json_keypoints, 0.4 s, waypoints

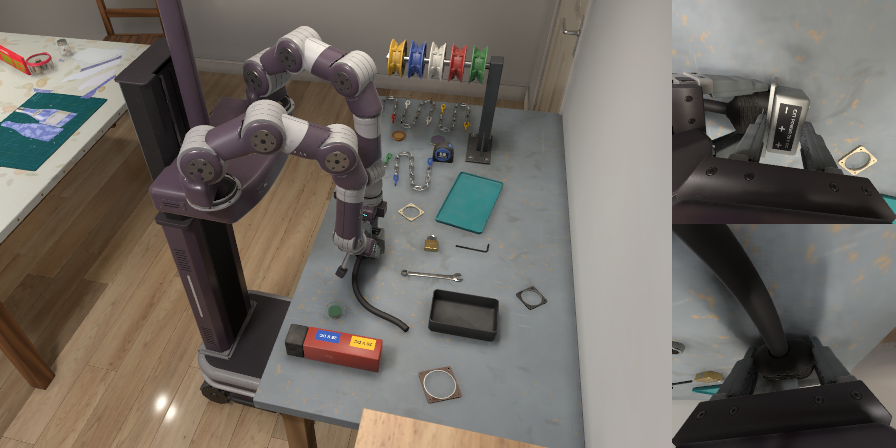R 371 25 25, 4 58 -82, -100 7 0, 70. L 377 73 62, 0 1 -100, 6 100 1, 48. Base. Camera 646 -1050 1204, -23 68 -69, 96 28 -4
{"right": {"points": [366.2, -44.5, 123.1, 415.6, 21.5, 25.1, 326.3, 27.7, 25.1]}, "left": {"points": [376.7, 71.7, 182.1, 379.2, 106.2, 62.3, 374.9, 38.8, 61.8]}, "base": [0.0, 0.0, 0.000]}

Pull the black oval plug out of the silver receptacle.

{"right": {"points": [364.3, -58.6, 125.5, 407.9, 7.3, 26.8, 328.6, 12.8, 27.4]}, "left": {"points": [378.2, 79.4, 182.4, 379.7, 117.2, 65.0, 376.2, 60.0, 60.6]}, "base": [-0.1, 0.1, 0.000]}
